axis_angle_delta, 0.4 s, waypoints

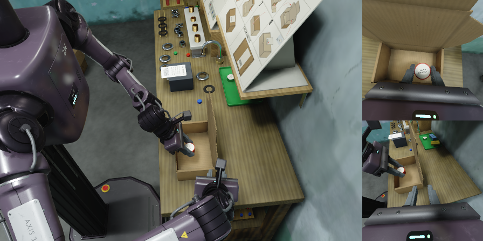R 497 -178 177, 16 76 -63, 98 -20 0, 27. L 427 -29 110, 50 0 -86, -1 -100 -1, 39. Base. Camera 416 -567 916, -1 64 -77, 99 -8 -8

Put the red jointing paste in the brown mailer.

right position: 0.0 0.1 0.0
left position: 0.5 -1.5 -8.1; rotation: -0.39 0.06 -0.92 1.1; gripper: 3.9
base: 0.0 0.0 0.0
